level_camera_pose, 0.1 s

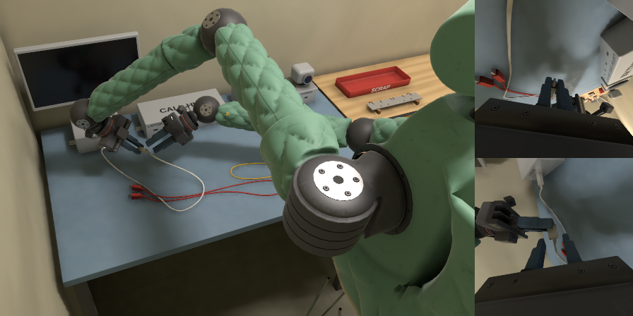R -221 948 1046, -81 49 -32, 42 87 28, 34. L -272 963 1047, 63 76 15, 31 -43 85, 11. Base. Camera 1042, 3 69 73, 100 -5 0
R445737512419549468542587528034 L432741512563576515531457585011 B500500500

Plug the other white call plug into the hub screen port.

R443738511419549468541586528034 L432741512563576515531457585000
